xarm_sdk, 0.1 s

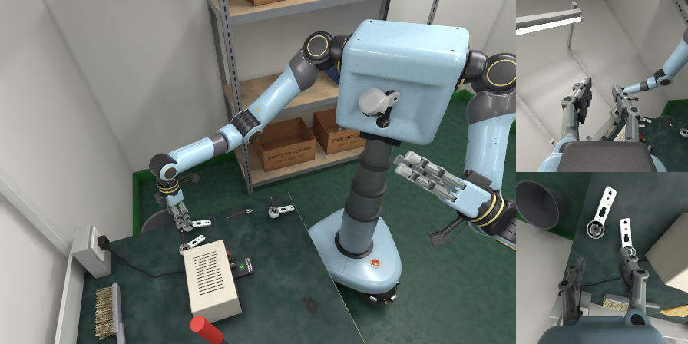R 568 -538 114, 9 -5 -100, 31 95 -2, 56. L 485 82 535, -3 -94 34, -77 -20 -61, 36. Camera 967 66 942, -60 -38 -70, -47 88 -8
right.set_servo_cartesian([568.4, -538.3, 114.5, -179.1, 5.5, 161.9])
right.set_gripper_position(460)
left.set_servo_cartesian([484.5, 81.6, 534.5, -60.7, -45.8, 156.5])
left.set_gripper_position(297)

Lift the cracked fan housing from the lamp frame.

right.set_servo_cartesian([547.2, -539.3, 92.6, -178.4, 2.2, 152.7])
left.set_servo_cartesian([484.8, 82.1, 534.4, -60.7, -45.8, 156.5])
